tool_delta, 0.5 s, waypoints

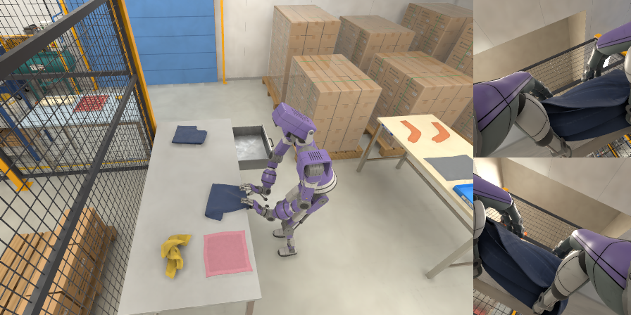R 53 1480 1207, -93 17 -34, -16 -98 -6, 90, tips 15 -3 126, 21 102 126, 4 103 126, -12 100 122. L 61 1475 1103, -97 18 17, 17 98 -3, 91, tips 16 5 125, 21 -99 126, 4 -102 125, -13 -103 122. Base. Camera 2262, 0 68 74, 100 -1 0

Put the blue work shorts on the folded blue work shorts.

R503508484500500500486t499504499i500490500m500489500r500491500 L503492486501500500486t500490500i500506500m500508500r500512500 B500500500
